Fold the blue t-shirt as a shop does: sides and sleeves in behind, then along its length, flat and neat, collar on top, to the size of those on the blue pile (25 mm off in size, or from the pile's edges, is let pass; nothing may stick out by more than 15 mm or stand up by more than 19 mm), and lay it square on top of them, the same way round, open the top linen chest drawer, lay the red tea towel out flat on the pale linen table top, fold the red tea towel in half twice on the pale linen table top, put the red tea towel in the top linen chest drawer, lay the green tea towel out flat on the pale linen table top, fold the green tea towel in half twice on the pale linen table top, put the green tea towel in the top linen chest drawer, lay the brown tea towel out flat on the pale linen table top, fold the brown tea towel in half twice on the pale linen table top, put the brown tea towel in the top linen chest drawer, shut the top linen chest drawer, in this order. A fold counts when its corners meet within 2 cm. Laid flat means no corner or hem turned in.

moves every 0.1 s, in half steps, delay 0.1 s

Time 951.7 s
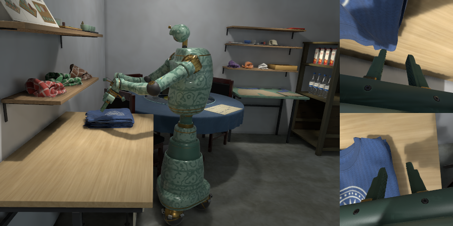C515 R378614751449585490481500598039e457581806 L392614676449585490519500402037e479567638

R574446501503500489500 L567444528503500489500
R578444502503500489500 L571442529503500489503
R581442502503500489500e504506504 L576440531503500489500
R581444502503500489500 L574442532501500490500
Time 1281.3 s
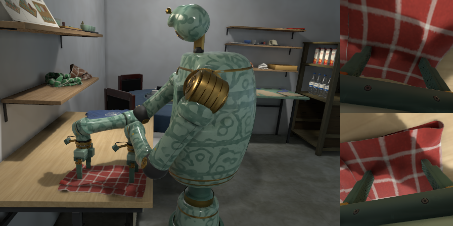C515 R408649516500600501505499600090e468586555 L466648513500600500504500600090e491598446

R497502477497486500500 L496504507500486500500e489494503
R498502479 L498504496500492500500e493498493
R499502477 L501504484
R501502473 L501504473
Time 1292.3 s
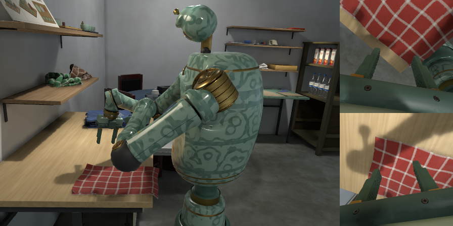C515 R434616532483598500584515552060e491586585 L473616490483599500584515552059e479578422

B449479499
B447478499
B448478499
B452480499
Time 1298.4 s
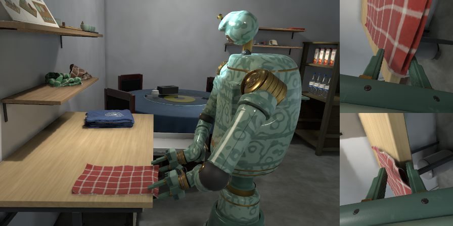C515 R486647536407538498538593500036e558601602 L487651484409541498541591502044e537592422

hold
L504492498499500504505
hold
hold
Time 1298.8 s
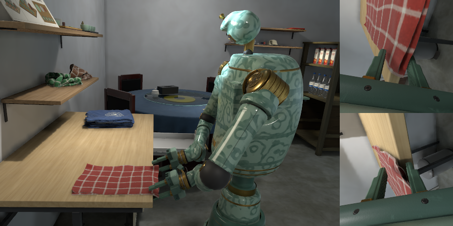C515 R487647536408538498538592501036e558601601 L488651484409541498541591501044e537592422

hold
hold
L504500501500500503500
R503498500501500501500 L509502503500500506500
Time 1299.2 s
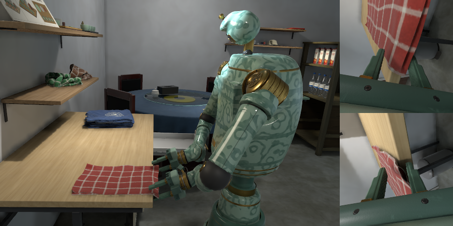C515 R487647536408538498538592501036e558601601 L488651484409541498541591501044e537593422

L510502501500500506500
R506498500500500500496 L510500501499500504494
L507496501499500504500
R503498500500500500494 L504488501500500503492
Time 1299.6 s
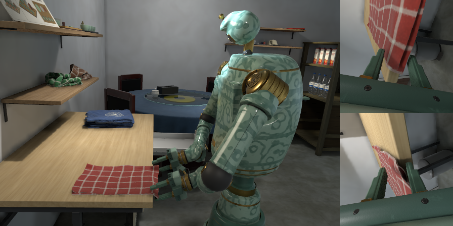C515 R487647536407538498538593501032e559601601 L490651484407537498537593501038e539594423

L501484499
R503498500500500500497 L501484499500500500494
L500484500
R501496501499500501493 L501484501500500500493
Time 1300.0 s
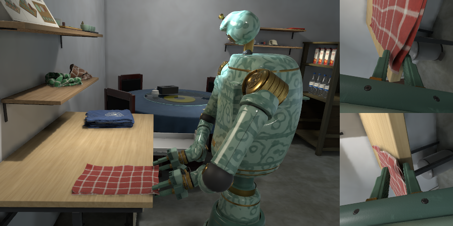C515 R488647536407538498538593501026e559601601 L491648484407537498537593501026e539594421

R503498500 L503492500
R503502500500500500493 L503500500500500500493
R503506500 L503504500
R503506500500500500496 L504504501500500500496
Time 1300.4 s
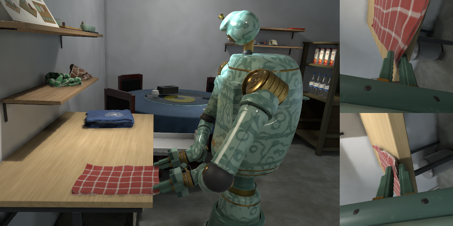C515 R488647536407537498537593501012e559601601 L491647484407537498537593501012e539594421

R504504498 L504506501
R503504500500500500495 L503506500500500500495
R503504500 L503504500
R503504500 L503506500
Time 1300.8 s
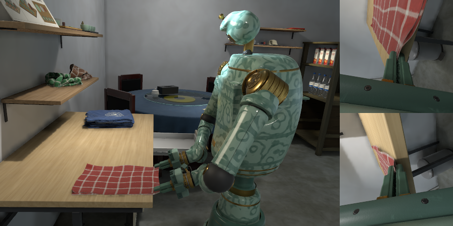C515 R489648536407537498537593501003e560601601 L491648484407536498536593501003e540594421

R503504500 L503506500
hold
hold
hold
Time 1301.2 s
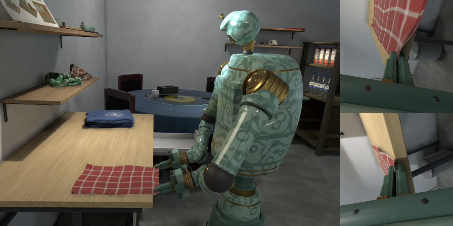C515 R489648536407537498537593501003e560601601 L491648484407536498536593501003e540594422

hold
R494494500501500493500 L497496500500500492500
R487484499501500487500 L490486499500500486500
R482476499501500484500 L483478498501500484500
R482474499500500486500 L480474498501500484500
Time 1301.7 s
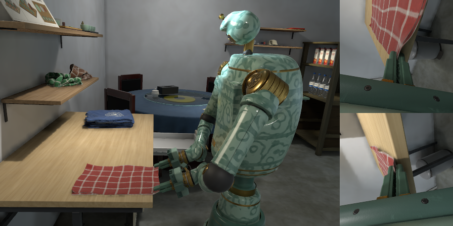C515 R487646536409542498542591501003e558600602 L490646484409542498542591500003e538592419

R482474499500500483500 L480476498501500482500e474476487
R480474498499500480500 L480476498499498480500e473474488
R477474498501500479500 L479474496499498480500
R477474498501500479500 L477474498501500479500
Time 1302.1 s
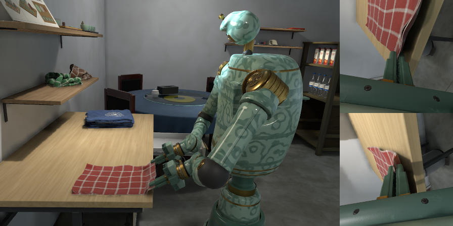C515 R483641535416554498554584501003e554599603 L486641484415553498553585501003e533587417

R479472496501500479500 L477474498501500479500
R479472496499500480500 L476472496501500479500
R476472496499500480500 L476472496501500479500
R473472496501500479500 L474472498501500479500
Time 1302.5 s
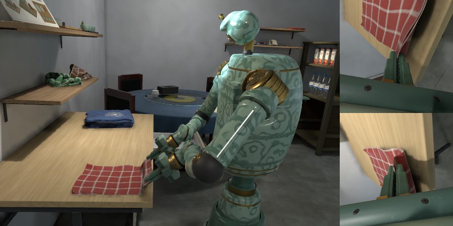C515 R478635535425566498566575501003e549598601 L481635483425566498566575502003e528581414

R472470495501500479500e460492484 L473470496501500479500
R473472496501500482500 L473470496499500480500
R483482498501500487500 L483480498500500489500
R496492499
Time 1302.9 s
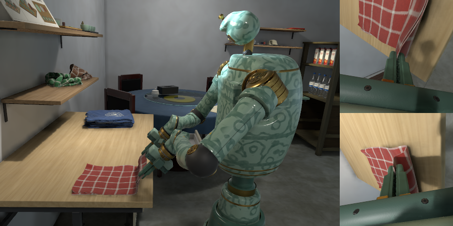C515 R472630534435576499576565502003e542596597 L475630482435576498576565502003e524576413

hold
hold
hold
B501500500
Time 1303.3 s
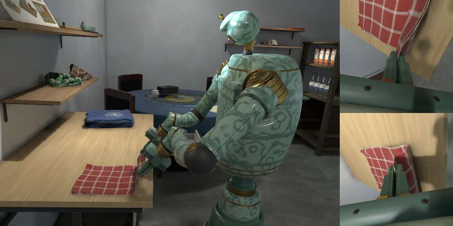C515 R472629534436577499577564502003e542597597 L475629482435576498576565502003e524576413

B505500500
B509500500
B514500499
B518500499
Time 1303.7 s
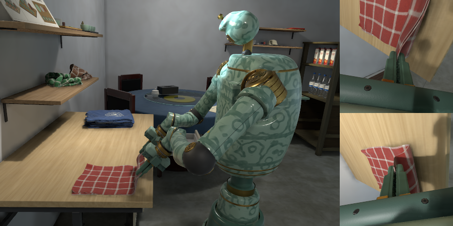C515 R470629534436577499576564502003e538597597 L472629482435576498576565502003e520576413

B521500500
B524500500
B527500500
B529500500
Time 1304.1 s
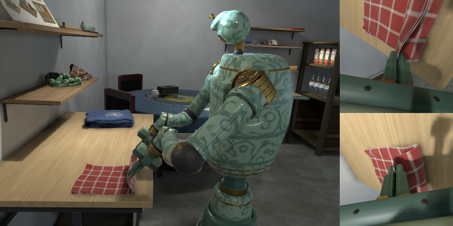C515 R460629534436576499576564502003e528597597 L463629482435576498576565502003e510576413

L499500501 B530500500
B530500500
B529501500
B527501500
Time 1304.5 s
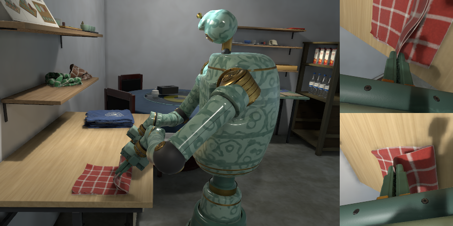C515 R448629533436577499577564502003e516597597 L450629482435576498576565502003e498576413

B526500500
B523500500
R501500501 B519500500
B515500500
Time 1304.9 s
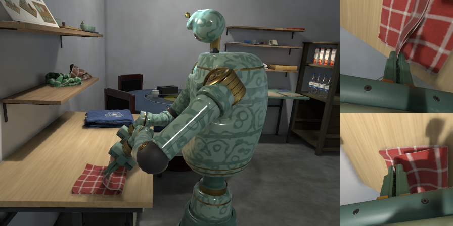C515 R437629533436577499577564502003e506597596 L440629482435576498576565501003e488576413

B511500500
B506500499
hold
hold
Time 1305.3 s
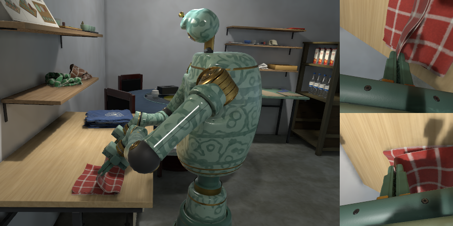C515 R433629533436577499577564502003e503597597 L436629482435576499576565501003e485576413

hold
hold
hold
R493506499500500489500 L493506499500500489500
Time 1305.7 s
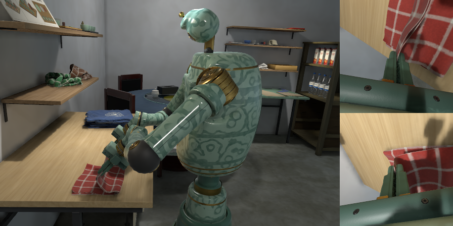C515 R433629533436577499577564502003e503597597 L436629482435576499576565501003e485576413

R486512498501500479500 L486512498501500479500
R480514498501500473500 L480512498501500473500
R480512498501500473500 L480512498502500472500
R483512498501500473500 L482512499502500472500
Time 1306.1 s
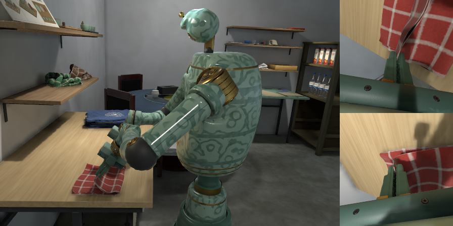C515 R430632533448585500585552502003e498595592 L433632481447585499585553502003e481573414

R483512498499500475500 L484512499501500473500
R480512498499500475500 L483510498501500473500
R482512496499498472500 L482510496501500473500
R483510498501498473500 L483510498501500473500
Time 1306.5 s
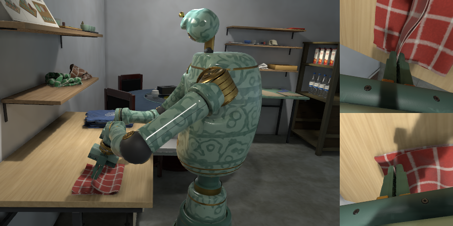C515 R426635532465594500594535502003e491593586 L429635481465594499594535502003e477570418

R484510499501500476500 L484510499501500473500
R491506497500500486500 L490506499
R499502499500500494500 L496500499500500494500
R500498500 L503498500
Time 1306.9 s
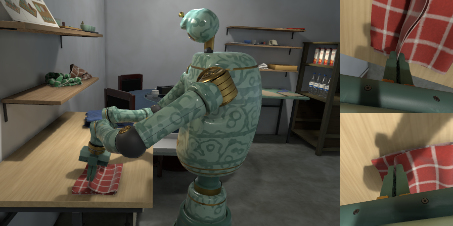C515 R424637532479598500598521502003e487590582 L426637480479598499598521502003e475569421

hold
hold
hold
hold
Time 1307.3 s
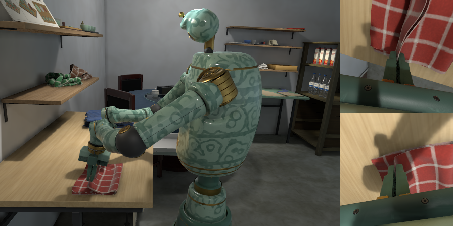C515 R423637532479598500598521502003e487590582 L426637481479598499598521502003e475569421

R493506499498500496500 L493508499501500496500
R483516498500500492500 L483516498501500493500
R477518498500500492500 L477518498500500492500
R479516499500500492500 L480516498500500492500
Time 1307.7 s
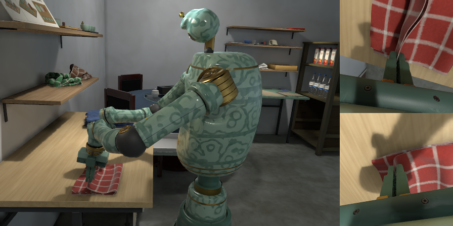C515 R421639532483599500599517502003e484588579 L424639480483599500598517502003e474569424

R482514499500500492500 L482514499500500492500
R483512498500500492500 L484512499501500490500
R484512499500500492500 L484512499500500492500
R486510500500500494500 L486510500500500494500
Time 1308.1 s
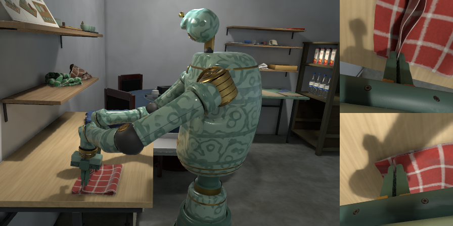C515 R417642531490599500599510502003e480585574 L420642480490599500599510502003e472569429

R487510502500500494500 L489510500500500494500
R487510499500500494500 L489508500500500494500
R489508497500500494500 L487508499500500494500
R492506500501500496500 L492506500500500494500
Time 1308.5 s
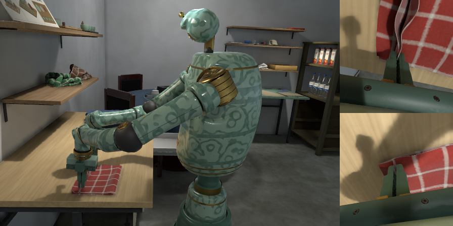C515 R414645531495600500600505502003e477582570 L417645480494600500600506502003e471570434

R496502502500500497500 L497504500
hold
R500500500
hold
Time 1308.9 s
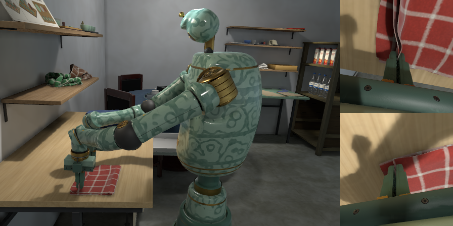C515 R413645531496600499600504502003e477581569 L416645480496600500600504502003e471569436

hold
R494498500500500500510 L493500499500500500510
R489498500500500500521 L487500499500500500521
R484498499 L486500500
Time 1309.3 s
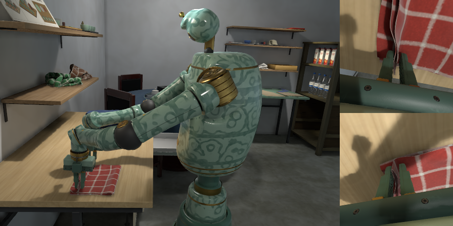C515 R412645531497600499600503502024e476580568 L415645480497600499600503502024e471569437

R487498499500500500512 L489498500501500501512
R489498500 L489496500
R489498500501500501512 L487496499500500500512
R487498499 L486498500
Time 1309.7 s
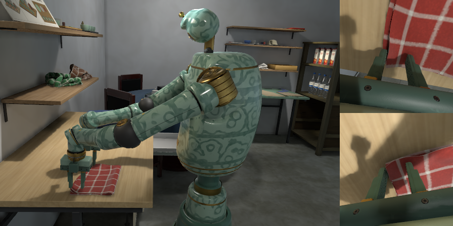C515 R409645531497600500600503502048e474578565 L412645480497600500600503502048e470569440

R487498499 L489498500
R490496499 L493498499
R497496500500500500504 L496496499500500500504
R500496500
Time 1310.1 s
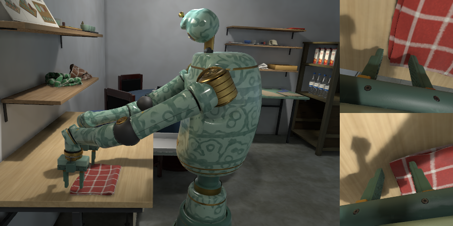C515 R407645531497600500600503502052e472576563 L410645479497600500600503502052e469568442

R499494501 L499494501
R500480500500500503500 L500480500499500504500
R503464500500500506500 L503462500499500507500
R504456501499500507500 L504456498500500508500
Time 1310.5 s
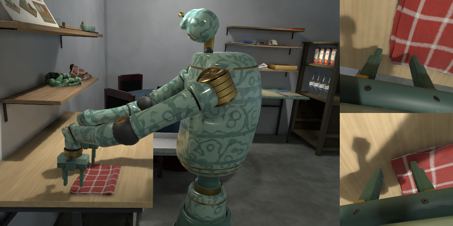C515 R407641531494600500600506502052e473577566 L410641480494600499600506502052e469567439

R504454501499500507500 L503456500502500507500
R503456500500500506500 L503456500500500506500
R503456500500500506500 L503456500500500506500e494476475
R503456500500500506500 L503456500500500506500
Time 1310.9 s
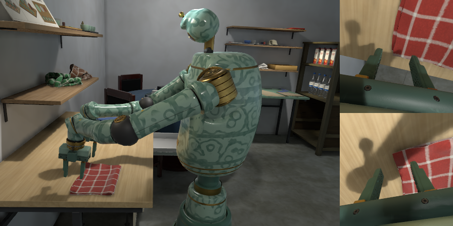C515 R407631531489599500599511502052e474578571 L410631480489599500599511502052e469563432

R503458500500500506500 L503458500500500506500
R501474501 L503472500
hold
R501498499500500500500 L500500500500500500500
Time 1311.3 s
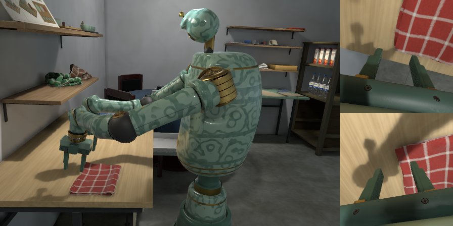C515 R408626531487599500599513502052e474578573 L410626480486599500599514502052e468560429

R501498499
hold
R503502500500500500508 L503500500500500500508
R513512498500500497500 L511510500500500497500
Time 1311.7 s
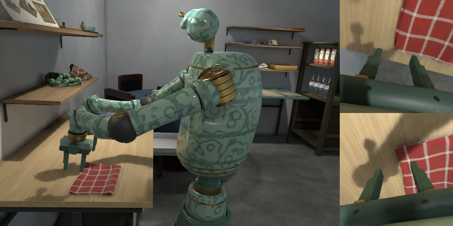C515 R408626531486599500599514502060e474578573 L410626480486599500599514502052e468561429

R524522495500500494507 L521522498500500494516
R530526492501500493500 L527528498500500492500
R530528492501500493508 L527526498500500492507
R530528492500500492500 L527526498500500492500
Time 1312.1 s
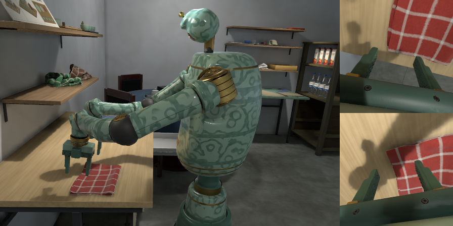C515 R413631530491600500600509502075e476581572 L415631479491600500600509502075e469563429

R530526492498500493507 L527528498500500494508
R530526492500500492500 L527528498500500494500
R530526492501500493508 L527526498500500492507
R530528492501500493500 L525526499500500492500
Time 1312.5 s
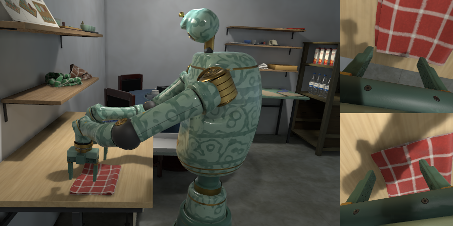C515 R419637528497600500600503502090e479584571 L421637479497600500600503502090e471566428

R528526494498500493500 L524526501501500493500
R518516495 L517516500
R507504498500500497500
hold
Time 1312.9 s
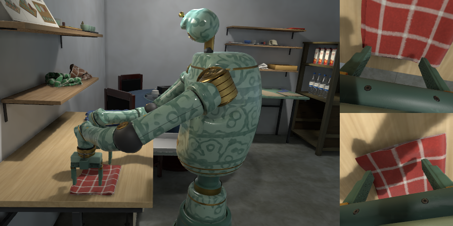C515 R423641527500600500600500502090e481586571 L424641479500600500600500502090e472568428

hold
R506508494 L497506511
R510516487 L496514524
R511520483 L497520530
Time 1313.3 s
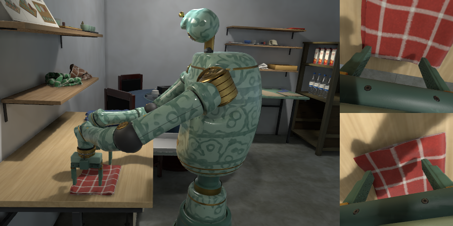C515 R424642526501600500600499502090e481586570 L424642481500600500600500502090e472569430

R508518483 L495520526
R505518489 L498518514
R504518496 L499516504500500500500
R501518499 L501516499
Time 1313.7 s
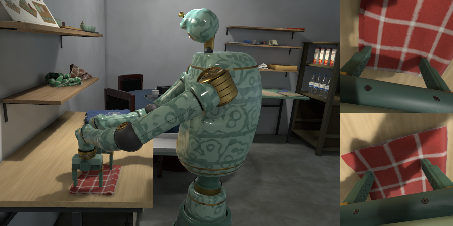C515 R425647524501600500600499502090e482587568 L423646485500600500600500502090e472571436

R500516500 L501514496
R500510500 L500510492
L497504489
L497502483
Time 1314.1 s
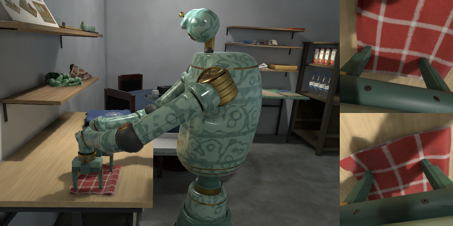C515 R425648523500600500600500502090e482587568 L423648484500600500600500502090e472571436

L497502480
L497504480
L495504482
L497504480
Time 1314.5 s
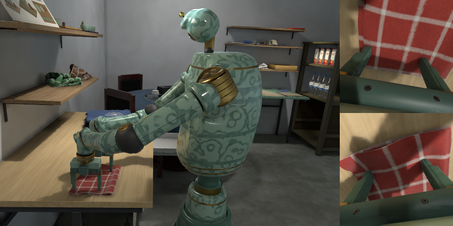C515 R425648523500600500600500502090e482587568 L422648481500600501600500502090e472571434

L495504479
L495504479
L497504480
L498504484
